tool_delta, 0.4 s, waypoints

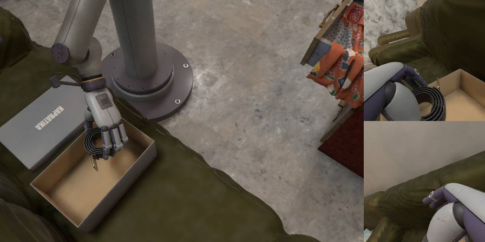R -281 354 424, 72 45 -53, -63 10 -77, 106, tips 16 -12 136, 28 115 137, 5 116 138, -18 116 134. L -221 734 340, -23 91 -35, -69 10 72, 80, tips 16 -2 137, 27 -98 138, 5 -99 138, -16 -95 134. Camera 907, 1 87 49, 100 -1 0

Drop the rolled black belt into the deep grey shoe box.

R500500500 L484504524500498494485t500480500i499510500m500507499r500503500
